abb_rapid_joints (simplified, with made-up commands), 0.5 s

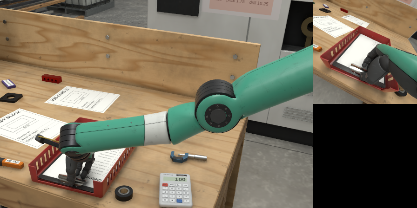R joints -15 53 23 -40 -75 114, 841 60 842, 22 2 -98, 9 -100 0, 24, tips 23 34 154, 30 79 154, 6 78 153. Camera 298 840 1555, 31 -84 -44, -93 -36 4
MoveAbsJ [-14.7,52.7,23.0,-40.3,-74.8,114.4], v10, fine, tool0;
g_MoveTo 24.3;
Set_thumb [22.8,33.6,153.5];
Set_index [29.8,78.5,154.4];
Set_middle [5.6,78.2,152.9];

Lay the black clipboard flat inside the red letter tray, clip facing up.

MoveAbsJ [-14.6,48.9,32.9,-39.0,-78.8,110.8], v80, fine, tool0;
g_MoveTo 31.8;
Set_thumb [22.9,30.4,153.9];
Set_index [29.8,82.5,154.4];
Set_middle [5.4,82.7,153.2];
